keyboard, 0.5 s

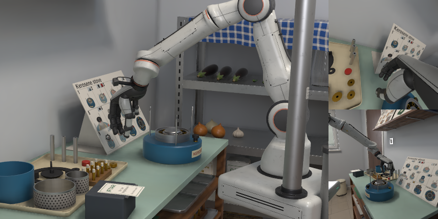R -141 491 1888, 0 100 -1, -54 1 84, 37, tips 21 38 177, 34 96 178, 9 96 178, -14 57 94, -30 55 84. Base. Camera 607, 0 21 98, 100 -2 0

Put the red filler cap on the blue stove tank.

> a49 f20 s24 e20 x1
